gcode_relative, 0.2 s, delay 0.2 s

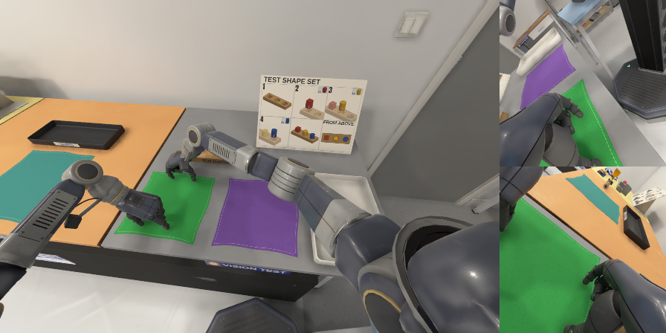R 625 94 17, -1 0 -100, 42 91 -1, 48, tips 15 4 125, 15 90 126, 6 43 74, -10 40 66, -21 39 59. L 454 193 18, 0 1 -100, 42 91 1, 49, tips 15 -3 124, 15 -90 126, 6 -44 74, -10 -40 66, -22 -39 60. Base. Camera 111 -21 588, 64 -19 -74, -29 -96 0

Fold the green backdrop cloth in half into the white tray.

T1 G91 G1 X-0.5 Y-0.4 Z0.4 A-0.3 B0.0 C0.0 S45.5
T1 M100 (thumb) 0.6 3.1 0.0
T1 M100 (index) -0.1 -2.4 0.5
T2 G91 G1 X-0.3 Y-0.4 Z-0.5 A0.0 B0.0 C0.0 S48.6
